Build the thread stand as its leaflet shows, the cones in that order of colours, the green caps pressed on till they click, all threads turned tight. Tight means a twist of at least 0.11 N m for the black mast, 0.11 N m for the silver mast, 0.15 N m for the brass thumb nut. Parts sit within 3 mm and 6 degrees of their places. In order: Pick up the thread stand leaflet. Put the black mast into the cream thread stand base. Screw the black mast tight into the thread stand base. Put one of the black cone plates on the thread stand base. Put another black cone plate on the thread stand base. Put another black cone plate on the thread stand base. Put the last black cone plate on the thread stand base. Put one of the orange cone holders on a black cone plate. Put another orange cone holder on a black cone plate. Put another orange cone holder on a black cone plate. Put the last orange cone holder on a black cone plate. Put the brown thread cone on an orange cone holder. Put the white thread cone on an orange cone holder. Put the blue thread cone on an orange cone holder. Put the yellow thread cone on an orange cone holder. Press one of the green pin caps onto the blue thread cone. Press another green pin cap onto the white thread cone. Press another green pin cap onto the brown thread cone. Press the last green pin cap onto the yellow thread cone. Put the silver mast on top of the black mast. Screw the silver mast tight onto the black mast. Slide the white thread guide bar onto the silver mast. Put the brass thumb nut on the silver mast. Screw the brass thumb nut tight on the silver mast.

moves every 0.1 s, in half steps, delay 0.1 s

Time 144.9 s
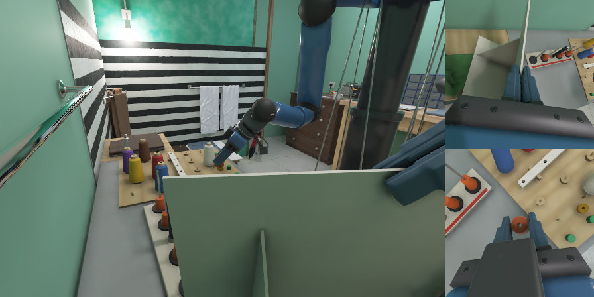C521 R496579424439579510515500599031e587546476 L535525292428569510496482598007e620521344

R490438417500476500500
R488440416500476500500
R488444413500476500500
R489450409500476500500
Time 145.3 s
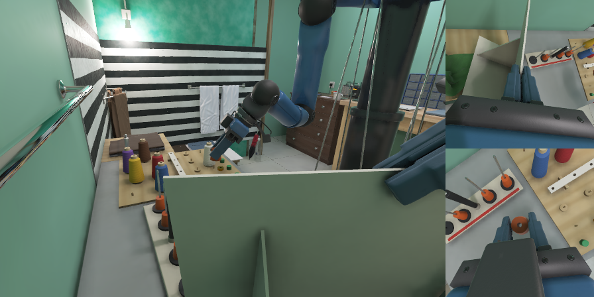C521 R493565405438579498497500600031e578547466 L535525292428569510496482598007e620521344

R487464405500476500500
R487476399500474500500
R488490397498474499500
R488502397498476499500
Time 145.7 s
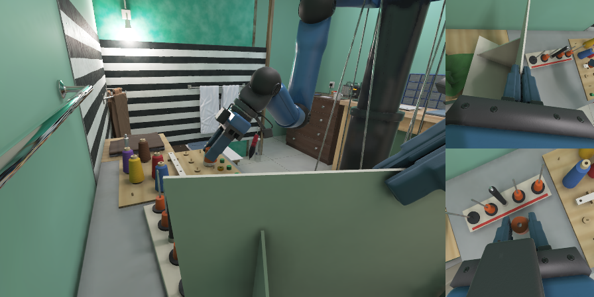C521 R490558383440579487478499598031e568545452 L535525292428569510496482598007e620521344

R488512400499476502500
R488520400499476502500
R488524400498476499500
R490524402498478499500
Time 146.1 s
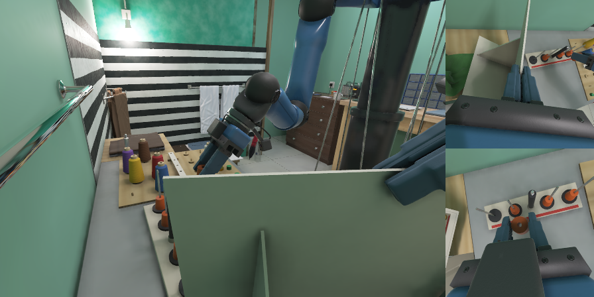C521 R488561360443579477461499592031e561541440 L535525292428569510496482598007e620521344

R490522407499478502500
R491520416497480500500
R493518430498484499500
R496514445500486500500
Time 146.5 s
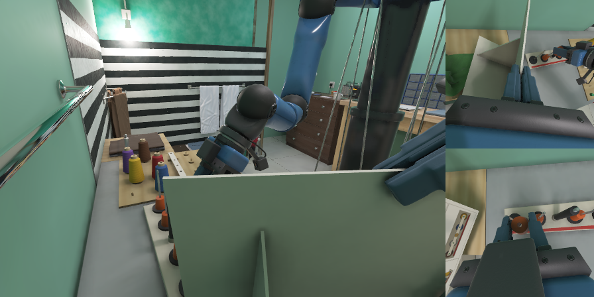C521 R485566340448579468447499585031e556535428 L535526292428569510496482598007e620521344

R497510462500490500500
R497506475498494499500
R499502489
hold
